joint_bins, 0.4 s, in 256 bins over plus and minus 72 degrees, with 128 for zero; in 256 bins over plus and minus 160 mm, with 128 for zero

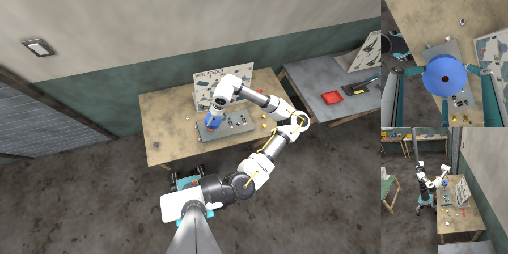R joints 100 64 -78 118 -82 102 -76, 421 -239 174, 1 1 -100, 65 -76 0, 57, tips 0 -35 197, 29 18 199, -30 19 199. Torso joints 277. Base. Camera 116 -24 976, 35 -8 -93, -24 -97 -1

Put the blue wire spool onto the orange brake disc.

127 129 128 129 127 127 128 62 128 128 128 128 128 128 128 129 127 128 128 128 128
